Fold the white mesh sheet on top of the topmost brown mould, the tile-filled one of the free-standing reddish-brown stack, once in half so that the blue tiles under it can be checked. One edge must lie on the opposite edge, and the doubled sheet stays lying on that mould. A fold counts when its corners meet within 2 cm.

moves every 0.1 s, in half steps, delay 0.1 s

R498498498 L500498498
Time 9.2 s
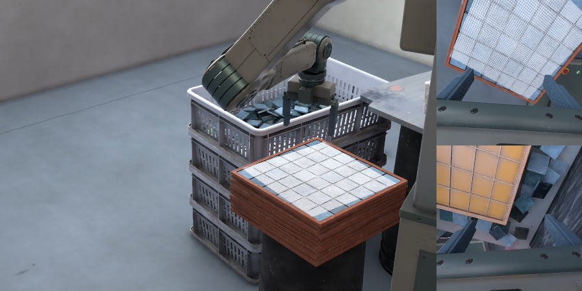C527 R801696636500600500589500454110e741632569 L563705671500600500589500454110e512641596

E492490
E474466
E453439
E442424
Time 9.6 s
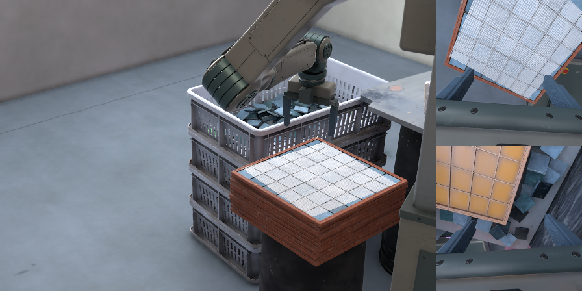C527 R801696636500600500589500454110e741632569 L563705671500600500589500454110e512641596

E448432
E467456
R500496498
hold
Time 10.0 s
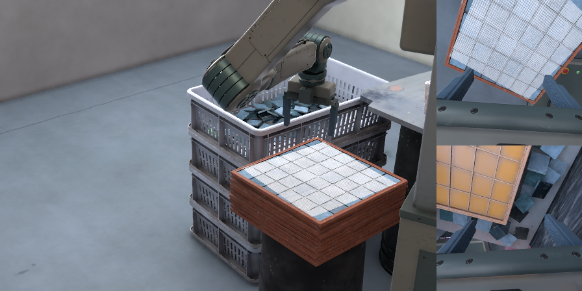C527 R801696636500600500589500454110e741632569 L563705671500600500589500454110e512641596

hold
hold
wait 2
L499498484500518500460
L501498466500536500460
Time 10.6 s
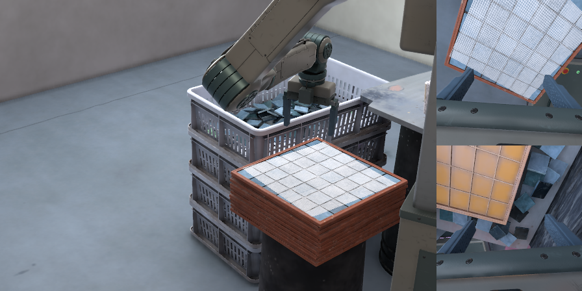C527 R801696636500600500589500454110e741632569 L563705671500600500588500453110e512641596

L502500444500558500460
L503500432500572500500
L504502421500582500460
R500498498 L504502419500586500460
